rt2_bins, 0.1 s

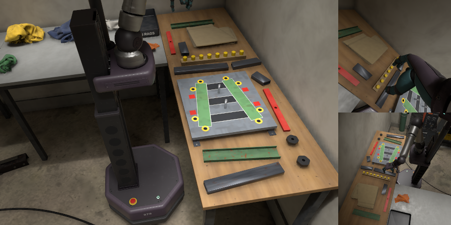R 352 412 1169, 0 -1 -100, 99 17 0, 70, tips 15 4 124, 24 88 126, 6 90 125, -10 40 66, -22 39 60. Base. Camera 104 -1042 1804, 7 71 -70, 99 -15 -6

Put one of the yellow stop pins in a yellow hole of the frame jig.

0 128 124 114 128 128 143 127 128 131 128 128 127 128 128 125 128 128 128 128 128 128 128 128 128 128
